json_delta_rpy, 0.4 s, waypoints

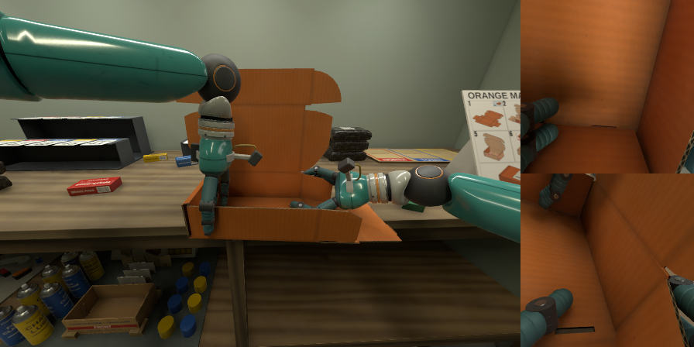R 572 -114 851, 48 83 -29, 82 -31 47, 51, tips 0 -36 145, 12 36 147, -12 27 147. L 492 75 854, -7 11 -99, -100 0 7, 78, tips 0 47 146, 12 -47 146, -12 -48 147. Base. Head -2 23. Camera 199 -4 1056, 92 -4 -38, -4 -100 0

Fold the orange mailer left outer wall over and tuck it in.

{"right": {"position": {"x": -0.8, "y": -1.3, "z": -16.8}, "rotation": {"roll": -1.6, "pitch": -0.4, "yaw": -0.3}, "grip": 0.49, "thumb": {"thumb_x": 0.0, "thumb_y": -13.1, "thumb_z": 1.0}, "index": {"index_x": 0.0, "index_y": -3.1, "index_z": -0.1}, "middle": {"middle_x": 0.0, "middle_y": -0.9, "middle_z": -0.2}}, "left": {"position": {"x": 1.3, "y": 4.5, "z": 1.4}, "rotation": {"roll": 0.3, "pitch": 0.3, "yaw": 0.8}, "grip": 0.60, "thumb": {"thumb_x": 0.0, "thumb_y": 0.0, "thumb_z": -1.0}, "index": {"index_x": 0.0, "index_y": 0.5, "index_z": 0.0}, "middle": {"middle_x": 0.0, "middle_y": 4.0, "middle_z": 0.0}}, "base": {"forward": -0.1, "left": 0.1, "turn_left": 0.0}}
